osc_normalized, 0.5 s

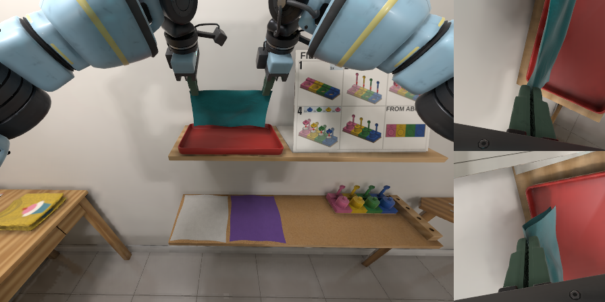R 571 -118 606, 47 1 -88, -88 0 -47, 2. L 574 97 606, 47 -1 -88, -88 0 -47, 2. Base. Head 0 34. Camera 96 0 712, 82 0 -57, 0 -100 0

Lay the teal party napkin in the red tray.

[0.165, -0.002, -0.159, 0.000, 0.000, 0.000, 1.00, 0.167, -0.002, -0.162, 0.000, 0.000, 0.000, 1.00, 0.000, 0.000, 0.000, 0.000, 0.000]
